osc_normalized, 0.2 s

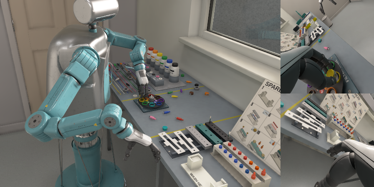R 321 -495 59, 0 0 -100, 100 0 0, 96, tips 15 -12 123, 23 106 124, 6 106 125. L 331 33 61, 0 0 -100, -42 91 0, 18, tips 15 -30 125, 24 -62 126, 6 -63 126. Base. Camera 302 -1274 725, 1 89 -45, 100 -1 1

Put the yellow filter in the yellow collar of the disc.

[0.000, 0.000, 0.000, 0.000, 0.000, 0.000, -1.00, 0.000, 0.000, 0.000, 0.000, 0.000, 0.000, 0.000, 0.000, 0.000, 0.001, 0.008, -0.063, 0.000, 0.000, 0.000, 0.94, 0.000, 0.000, 0.000, 0.000, 0.000, 0.000, 0.000, 0.000, 0.000, 0.000, 0.000, 0.000]
